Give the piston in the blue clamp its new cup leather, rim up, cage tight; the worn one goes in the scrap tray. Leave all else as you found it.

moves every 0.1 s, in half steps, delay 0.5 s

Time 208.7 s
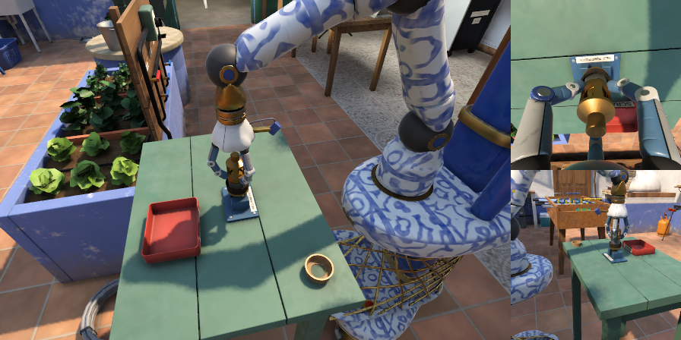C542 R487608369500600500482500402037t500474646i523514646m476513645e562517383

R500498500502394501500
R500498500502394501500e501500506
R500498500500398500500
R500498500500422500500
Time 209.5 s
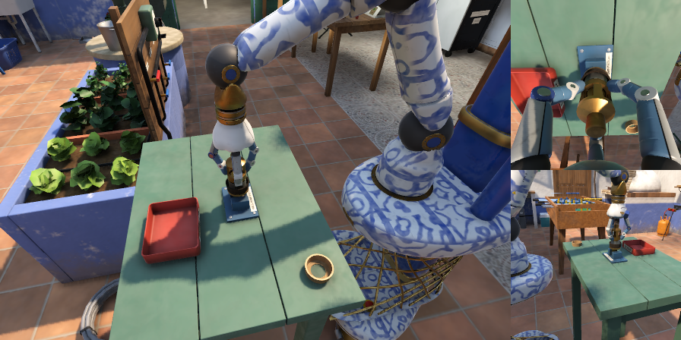C542 R487608369500600501599500484037t500474646i523513646m477513645e561517388

R500496500500498500500
hold
Rt500520492i478484488m523486488
Rt500508497i491493496m510494496
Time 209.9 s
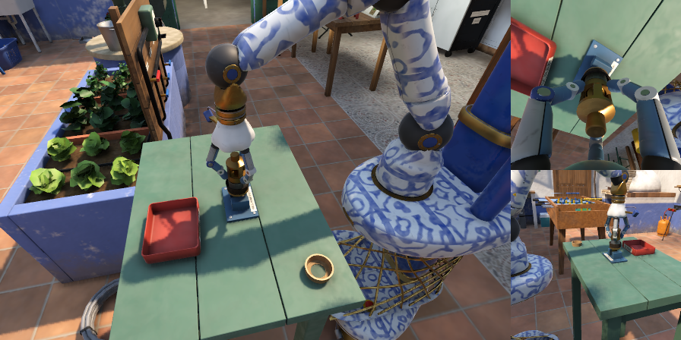C542 R487608369500600500597500526037t500473646i523513646m476513646e559519396

Rt500499500i501500500m500500501
Rt500499500i501500500m499501500
R500498500500504500500t500499500i501500500m499501500
R500500500500532500500t500498499i501501499m499501499
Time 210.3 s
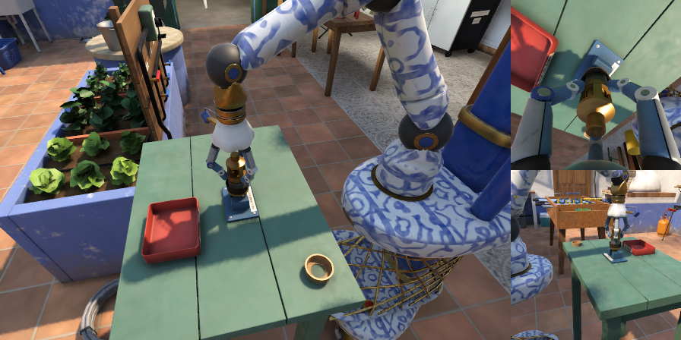C542 R487608369500600500596500528038t500473646i523513646m476513646e558519397

R500500500500566500500t500496499i503502499m497501499
R501500498500592500500m497501499
R501500498498608499500t500498500i503502500
R502500501498616499500t500499501i502501501m498501501
R500500503500620500500t500499501
R500500500501620498500
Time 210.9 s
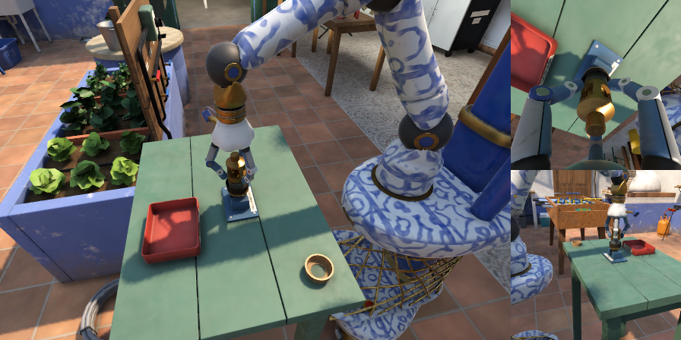C542 R487608369500600500599500511044t500470646i526515646m474516646e559519395

R498498499500618497500t500499500
R498498499498618499500t500499500
R500500500500618500500i501500500
R502500501500618500500
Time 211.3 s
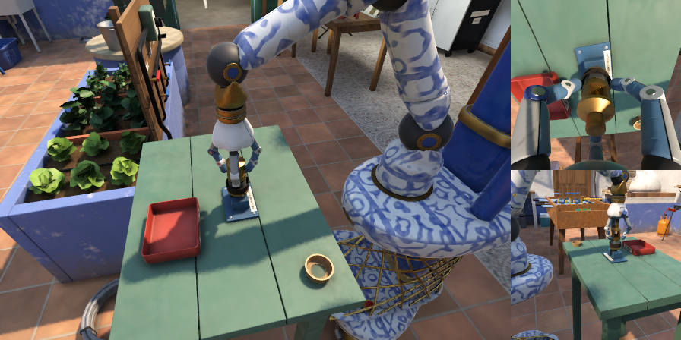C542 R487608369500600500583500444050t500467646i529517646m471516646e560518392

R500500500500618500500
R500500500498620499500
R500500500498618499500
R500500500500616500500
